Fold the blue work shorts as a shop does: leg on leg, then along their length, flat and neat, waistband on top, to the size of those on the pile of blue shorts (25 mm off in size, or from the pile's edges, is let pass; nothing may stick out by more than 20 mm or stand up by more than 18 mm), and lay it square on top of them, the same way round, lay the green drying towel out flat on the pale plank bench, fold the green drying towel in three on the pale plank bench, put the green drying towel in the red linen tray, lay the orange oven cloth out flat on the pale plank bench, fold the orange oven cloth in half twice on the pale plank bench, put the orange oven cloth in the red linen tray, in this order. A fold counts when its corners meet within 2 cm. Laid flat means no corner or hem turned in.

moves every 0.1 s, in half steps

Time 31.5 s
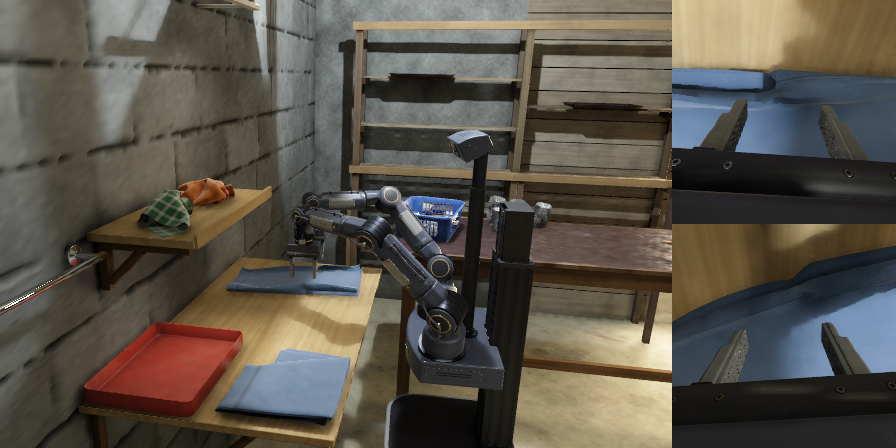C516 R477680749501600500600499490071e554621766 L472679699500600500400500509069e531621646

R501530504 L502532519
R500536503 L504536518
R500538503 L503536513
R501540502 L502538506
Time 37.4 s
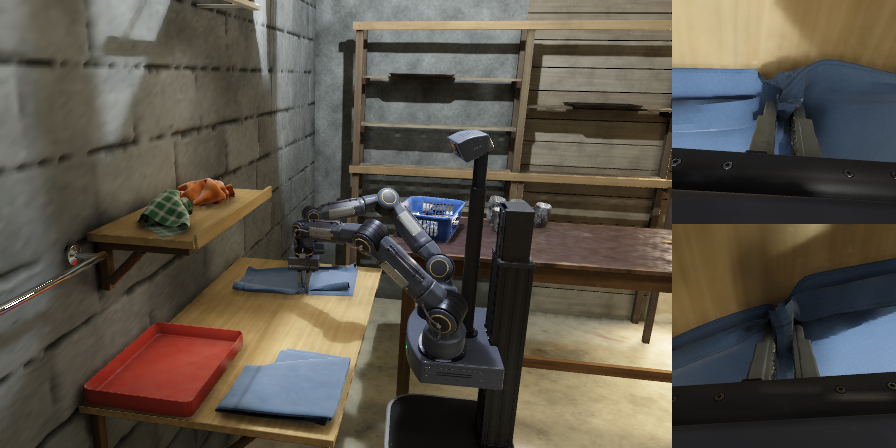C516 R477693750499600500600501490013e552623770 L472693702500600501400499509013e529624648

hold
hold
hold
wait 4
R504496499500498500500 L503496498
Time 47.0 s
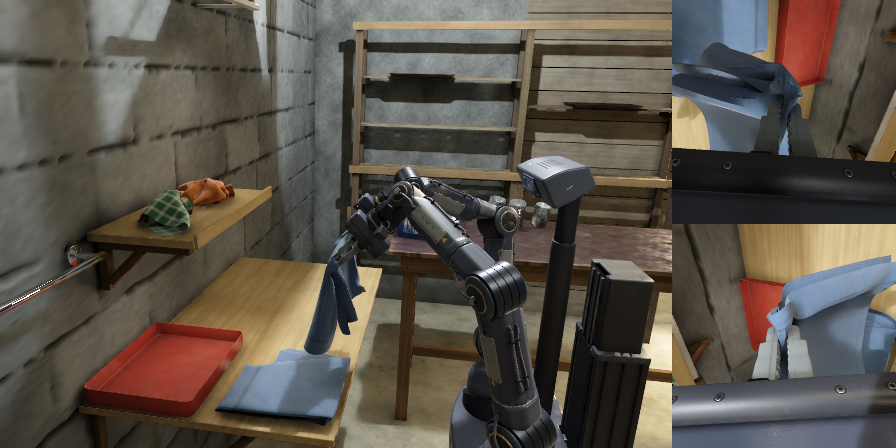C516 R507611598430571510570571490007e617601615 L500611551430571511430430511007e577598484

B490547499
B491541500
B492535500
B494528500
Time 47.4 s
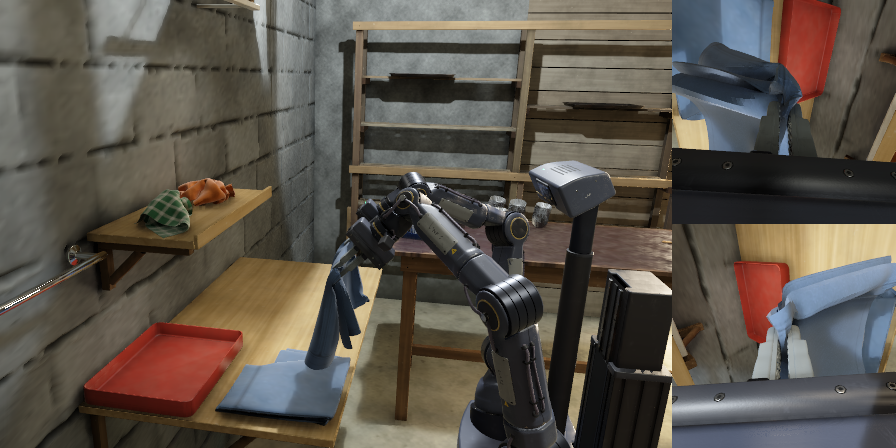C516 R508611582430571510570571490007e618601598 L501611535430571511430430511007e578598467

B496522499
B497514500
B498507500
hold
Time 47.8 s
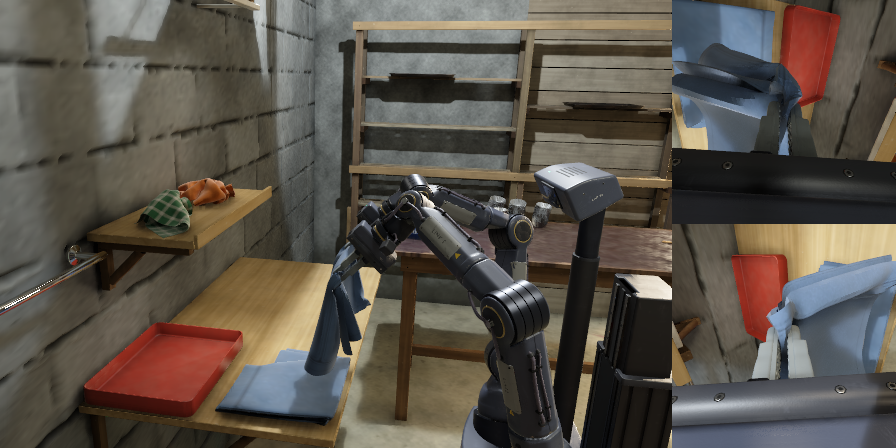C516 R509611577430571510570571490007e619601591 L502611529430571511430430511007e578598460

hold
hold
hold
hold
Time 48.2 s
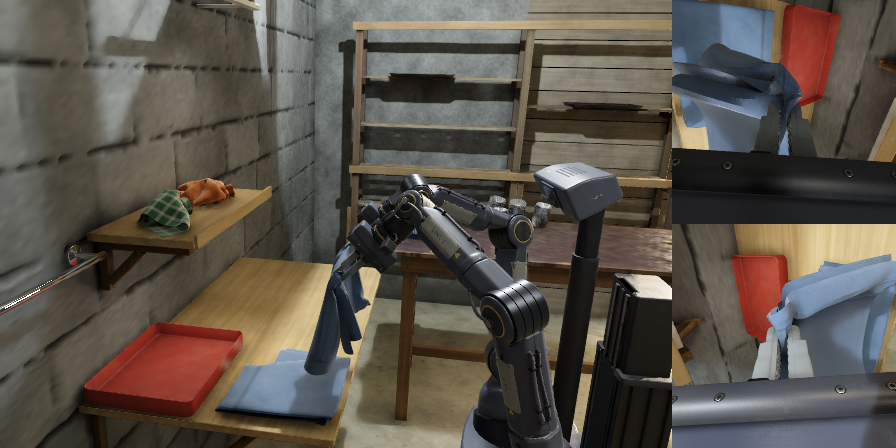C516 R509611577430571510570571489007e619601591 L501611530430571511430430511007e578598460

hold
hold
R502498499
L502498499
R493498498 L493498498
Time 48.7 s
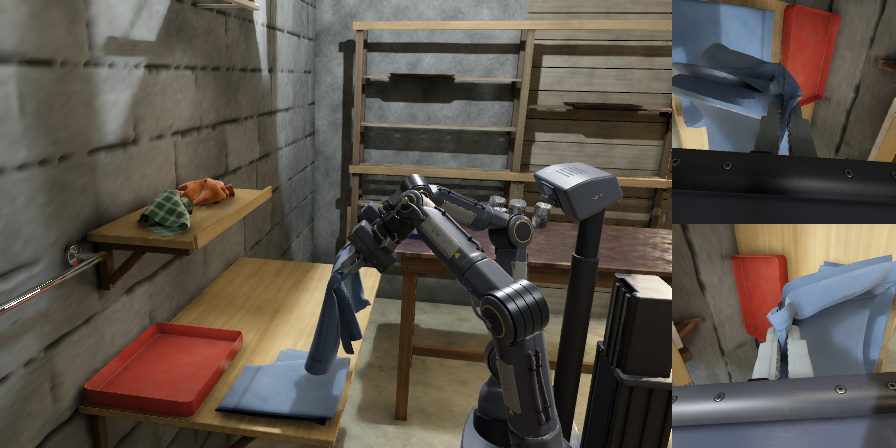C516 R509611577430571510570571489007e619601591 L501611530430571511430430511007e578598460

R486498498500500503500 L485498497500500503500
R475498497501500504500 L473498496501500504500
R466496496502502506500 L463498496501500507500
R455498495502502509500 L455498495501500507500
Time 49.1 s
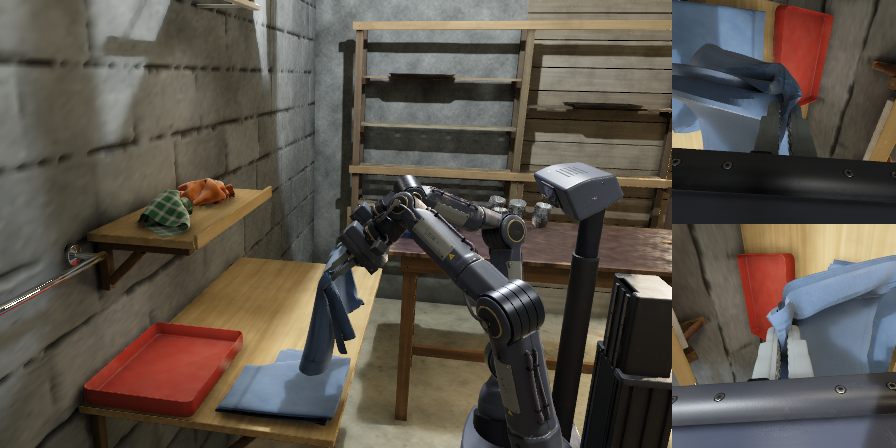C516 R504611577429569511569572490007e614601592 L496611529429569511432428511007e577599461

R451498496502500509500 L448498495501500507500
R449498497502500509500 L447496494502500509500
R446496497502500509500 L445498495502500509500
R446498497502502509500 L447498494502500509500
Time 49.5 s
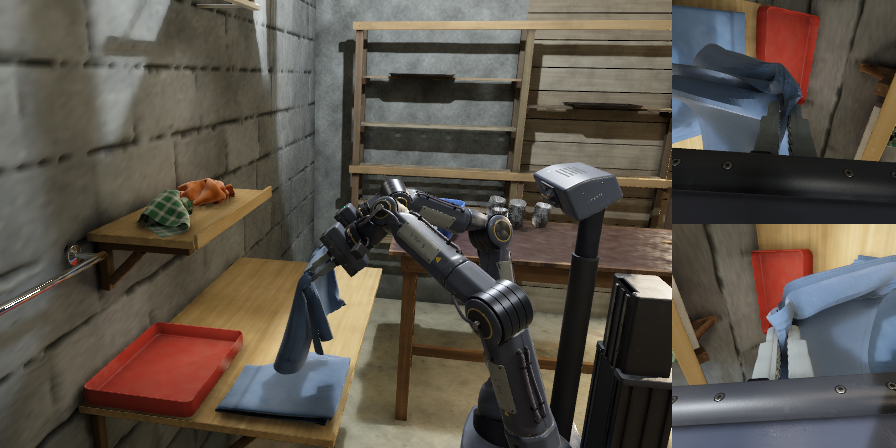C516 R491611576425565512564576490007e606602592 L483611529425565512436424510007e573600463

R448498495502502509500 L448498495502500509500
R448498495502502509500 L446500497500502510500
R448498498502500509500 L446500497500502510500
R448500498502500509500 L446500497502500509500
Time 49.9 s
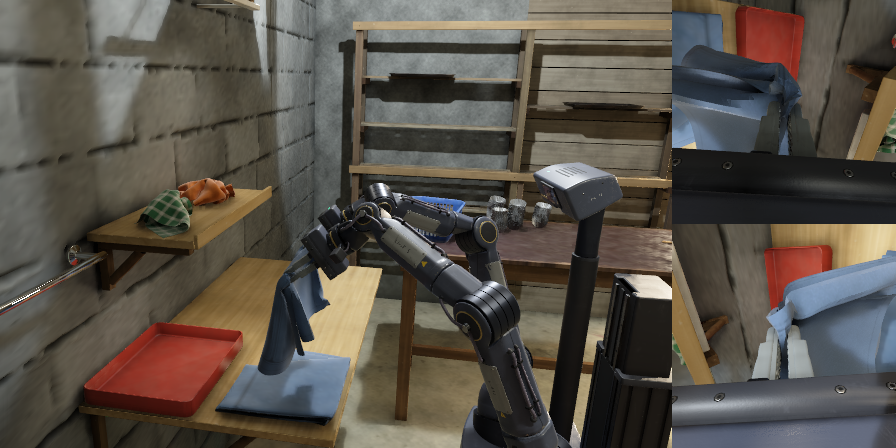C516 R480612576422561513560579491007e596603592 L472612528422561513440421510007e568602466

R448498498502500509500 L448498498502500509500
R446498497500502510500 L446498497502500509500
R445500498500502510500 L446500497502500509500
R445500498502500509500 L445500498503500510500
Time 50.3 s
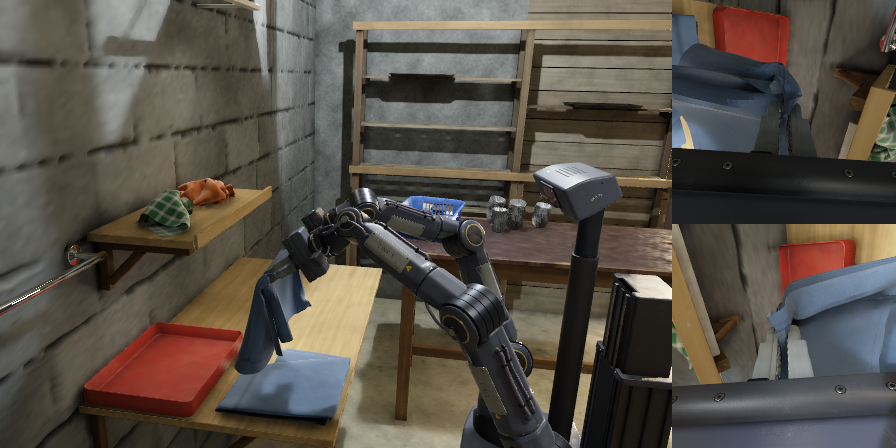C516 R470612575419557514556582490007e587606591 L462612528419557513444418509007e563605469

R445500498503500510500 L442500498502500512500
R442502498503500510500 L442502498500500510500
R442504498500500510500 L442504498502500509500
R443504499500500510500 L442504498502500509500
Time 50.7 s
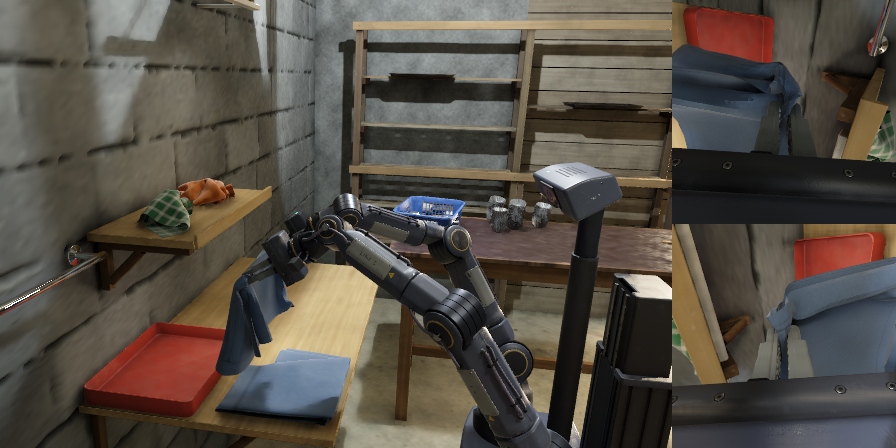C516 R458613575416552514551586491007e578609588 L450613528416552514449414509007e556609473

R443504499503500510500 L442506498503500510500
R447506501503500510500 L448506498502500512500
R449508500502500509500 L450508499500500510500
R453508502500500510500 L454508500500500510500
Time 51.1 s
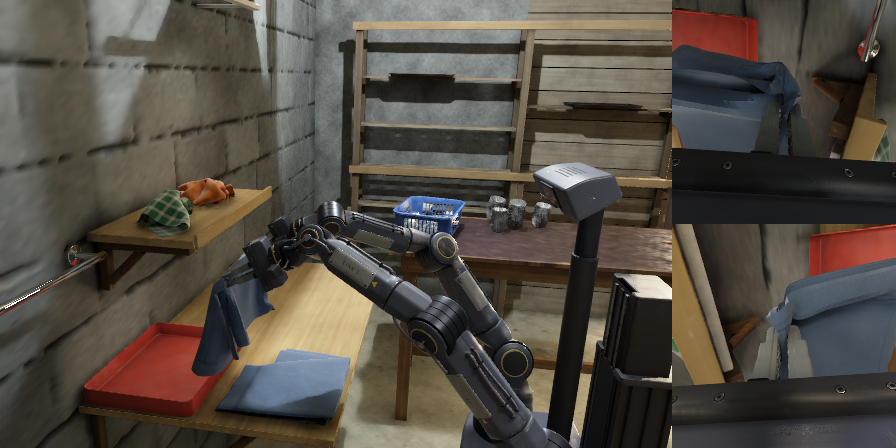C516 R445615575412546515546589493007e569614585 L437615528412546515455411508007e550614476

R458510502502500509500 L457512504502500509500
R463516504502500509500 L463516504
R465524505 L467524503501500504500
R469536506 L470534504
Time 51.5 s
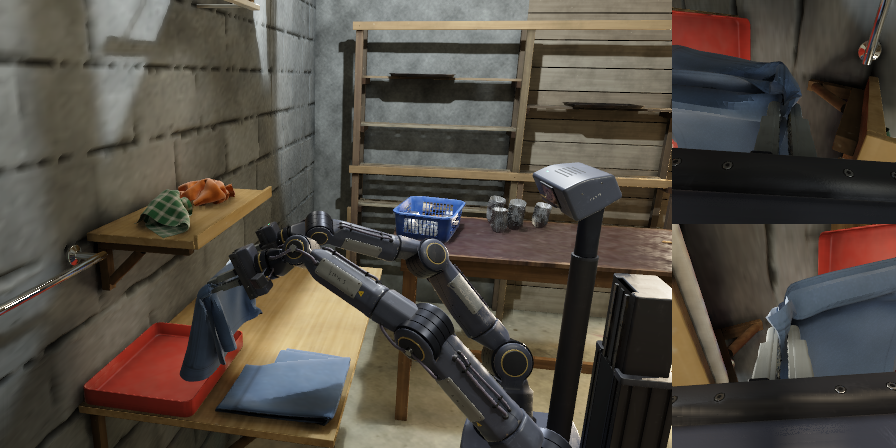C516 R436620576411542515542591493007e563618584 L429620529411543515458409507007e544620480

R473542504 L471544502
R477550503e481522508 L477550503
R484554502e486518511 L484554502
R496554501e498508514 L496554501
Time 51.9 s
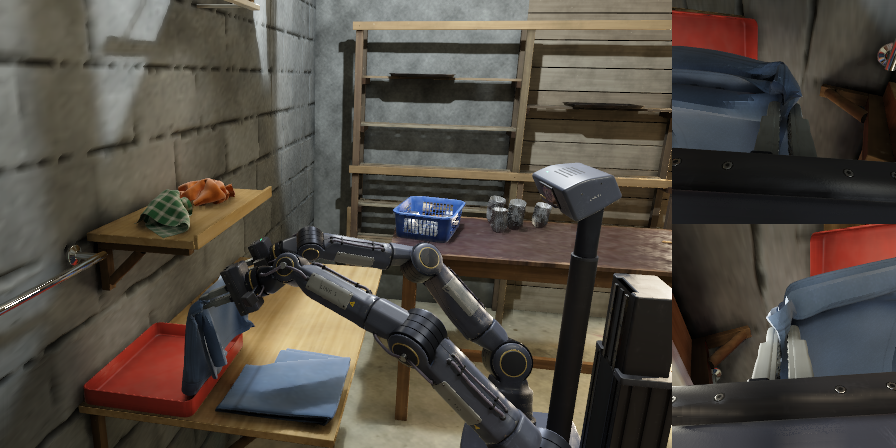C516 R432631577411542515542591493007e559622585 L424631530411542515458409507007e541623480

R507552499 L506552498
R516550498 L516550495
R523548497 L525548496
R532536495 L532536495
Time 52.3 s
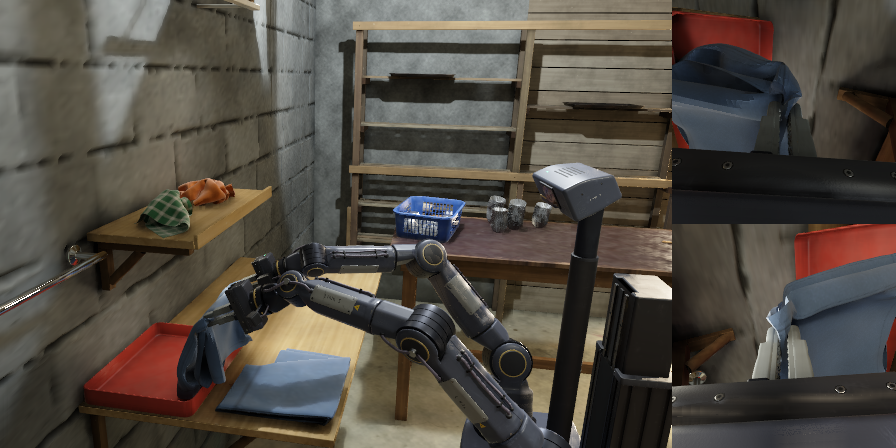C516 R435641577410542515541591493007e563619588 L427641529411542515459409507007e544619477

R539524495 L539524495
R549514491 L549514491
R557512488 L555512489
R561510490 L560510488
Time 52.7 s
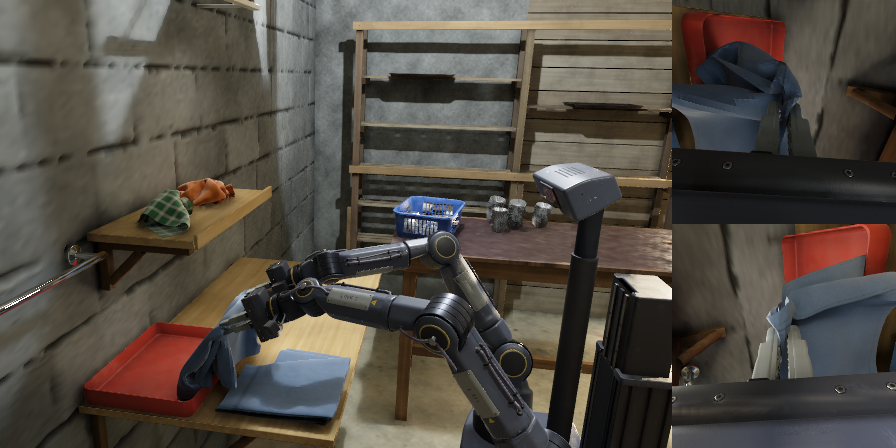C516 R443644575410542515541591493007e571613589 L435644528410542515459409507007e552612474

R558510490 L558512490
R557512491 L558512490
R552512492 L553512489
R548512493 L548512490
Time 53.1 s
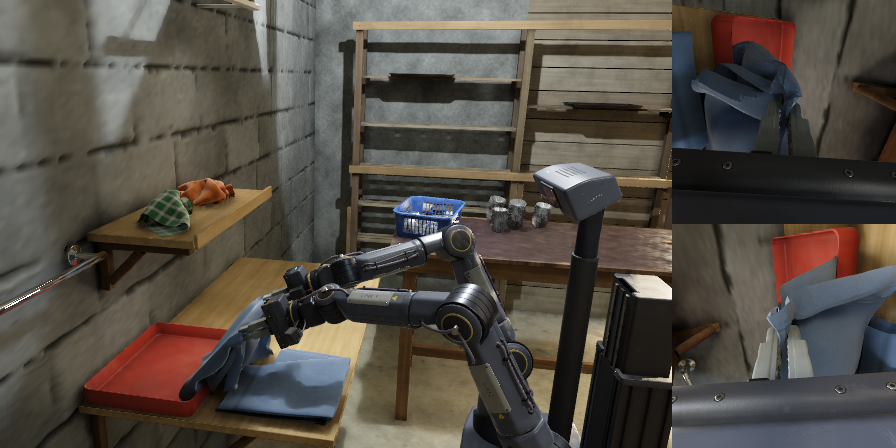C516 R454647573410542515541591493007e581608589 L447647526411542515459409507007e561606472

R542510492 L542510492e523486487
R532506495 L531506494
R523504497 L523504494
R513500497 L513502497
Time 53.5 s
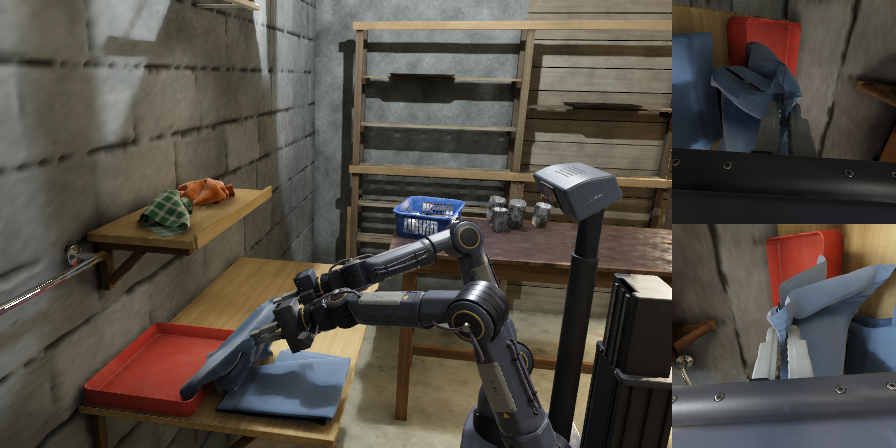C516 R461649572410542514541591493007e586606589 L453649525411542515458409507007e566603470

hold
hold
hold
hold
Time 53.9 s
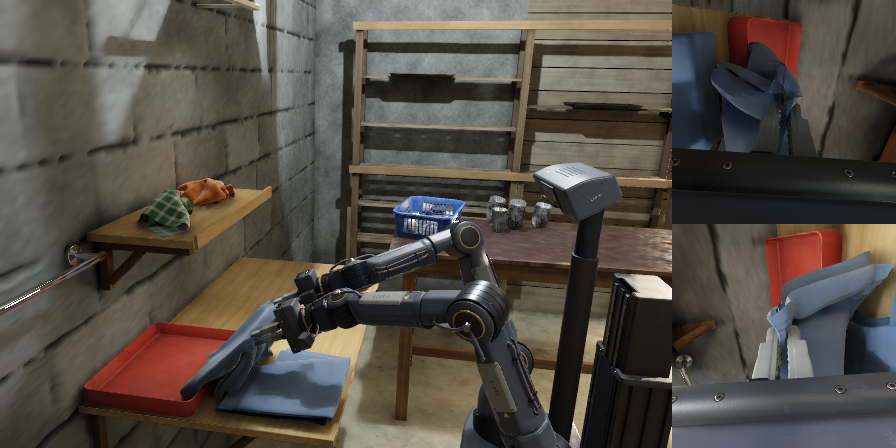C516 R462649572411542514542591493007e586606589 L454649525411542515458409507007e566603469

hold
hold
L503496500
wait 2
L503498498
R503496500
R504498499 L504498499
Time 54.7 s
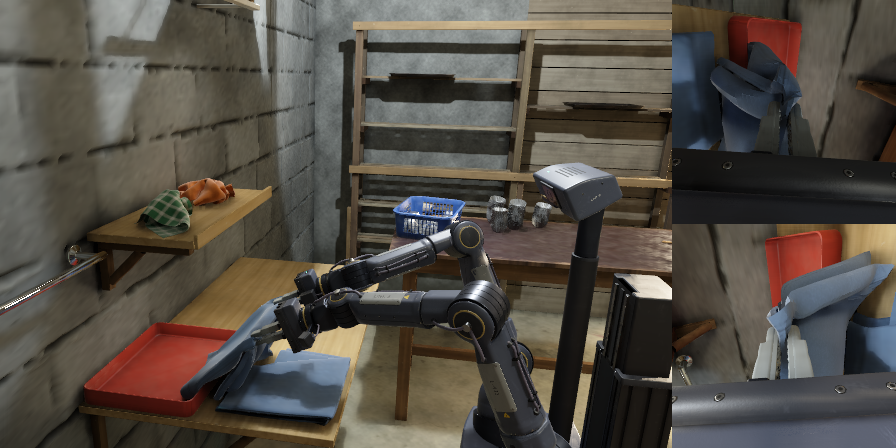C516 R462649572411542515542591493007e586606589 L454649525411542515458409507007e566603469

R510500500 L509500498
R516502498 L515504496
R525504496 L523506494
R532510495 L531508494
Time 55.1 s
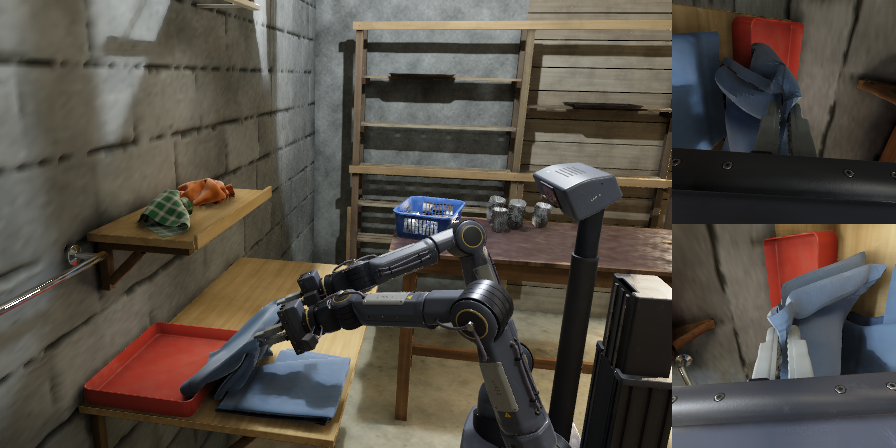C516 R464650572411542514542591493007e588605589 L456650525411542515458409507007e568602469

R536512494501502502500 L537512491501500502500
R539514495 L539514492
R541516493500500503500 L542518492500500503500
R541518493 L539518492
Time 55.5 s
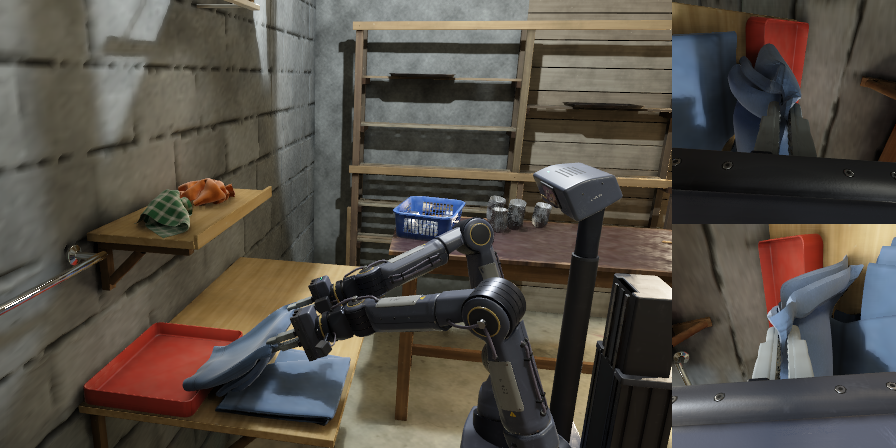C516 R471653571410542515541591493007e594603589 L463653523410542516459409507007e573600467

R539518495 L538518493
R539520495501500502500 L538518490501498502500
R536520494 L539520492
R536520494 L537522491
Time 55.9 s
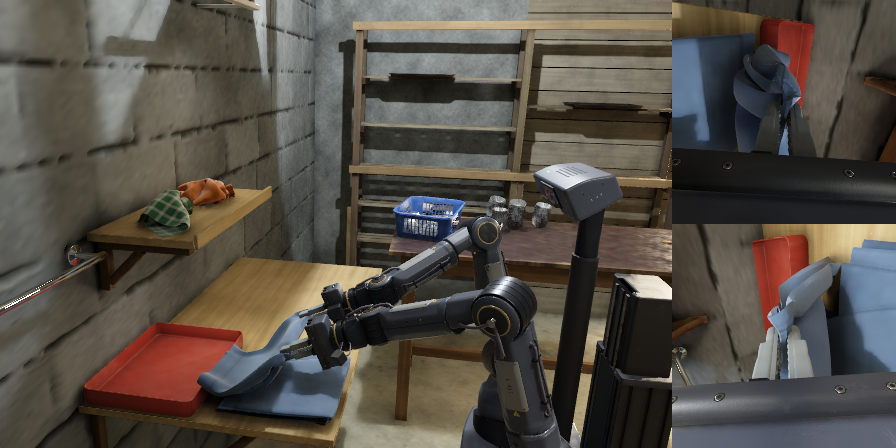C516 R479657569410540514540592493007e598602590 L472658522410540515460408506007e576599465

R535522495501502502500 L535522493500500503500
R536524494 L535524493
R536526494501500504500 L533526494500500503500
R533526494 L533526494
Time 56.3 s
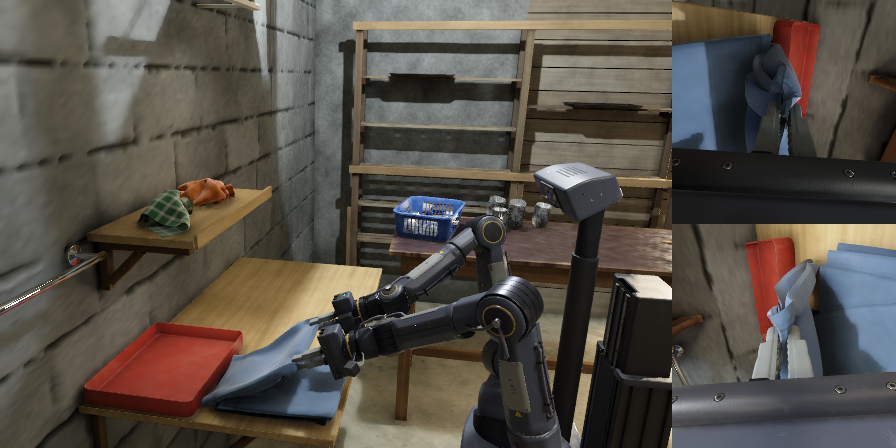C516 R486663568409539515538592494007e601602590 L478663521409539515462408506007e578599463

R533526494 L533526494500500503500
R532524495501500502500 L533526494
R535528495 L533526494501498504500
R535528495501502504500 L533528494
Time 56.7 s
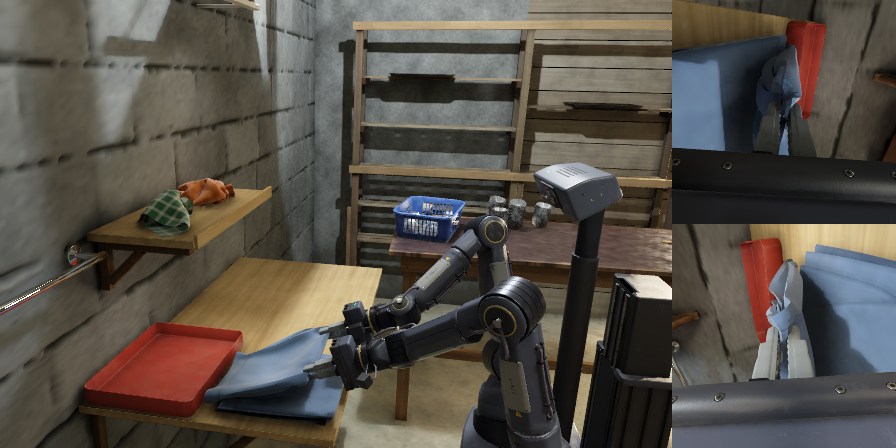C516 R492668567409538515537593494007e602602591 L484668520409538516463407506007e578599463

R532528495 L532528492
R531528494500500503500 L531528494500500503500
R532528495 L531528494
R530528496502500503500 L531528494500500503500
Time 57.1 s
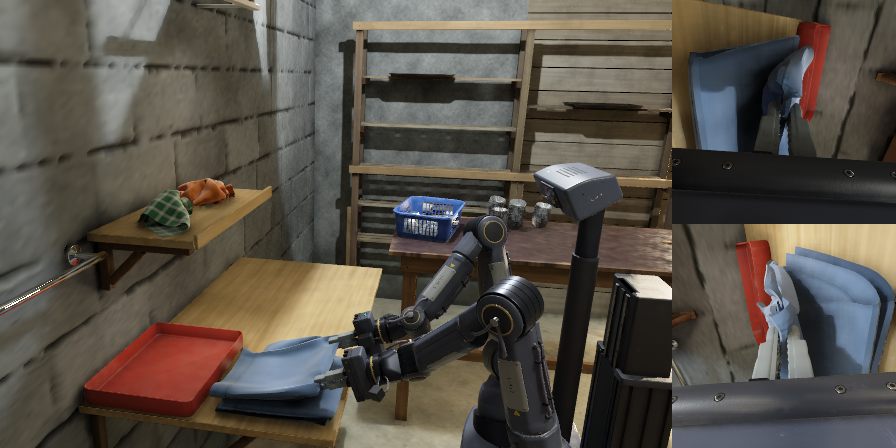C516 R498674566408536515535593494007e602602591 L490674519408536515465407506007e578599464

R527526496 L528528493501500502500
R522522495500500503500 L523524494501500502500
R518516496 L518516496
R513512497 L513510497
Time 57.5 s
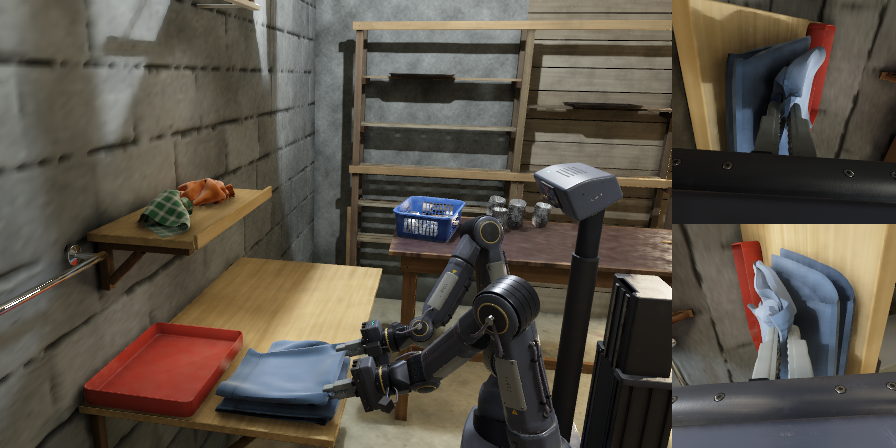C516 R503679565407534515534594494007e599602591 L495679518408535516466406506007e577599466

L506504498
hold
R503498500
hold
R503498500501500502500 L503498498500500503500
